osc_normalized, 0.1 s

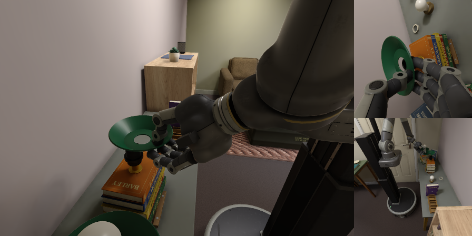R 465 230 280, 67 -36 -65, -57 31 -76, 0, tips 0 -11 175, 30 6 177, 0 10 177, -30 6 177. Base. Camera 385 532 510, 13 -88 -46, -99 -16 2

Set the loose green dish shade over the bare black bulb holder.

[0.000, 0.000, 0.000, 0.000, 0.000, 0.000, 1.00, 0.000, 0.000, 0.000, 0.000, 0.000, 0.000, 0.000, 0.000, 0.000, 0.000, 0.000, 0.000, 0.000, 0.000, 0.000]
